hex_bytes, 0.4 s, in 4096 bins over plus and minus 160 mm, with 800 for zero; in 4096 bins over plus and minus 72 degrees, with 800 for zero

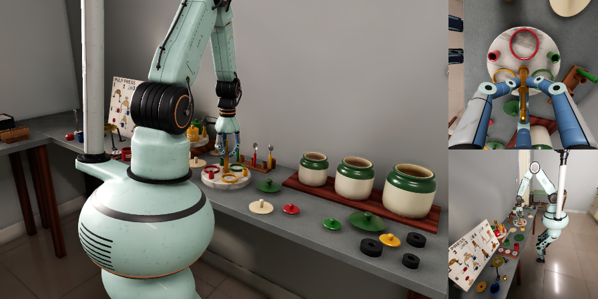R 19 454 1141, 0 100 -1, 72 0 69, 11, tips 0 -13 146, 12 6 146, -11 8 147. Base. Camera 1322, 1 36 93, 100 -2 0

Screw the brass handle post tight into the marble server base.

7F97FB7F680A802DAEFF78008008007F38127FD7FF7F17F4800800800
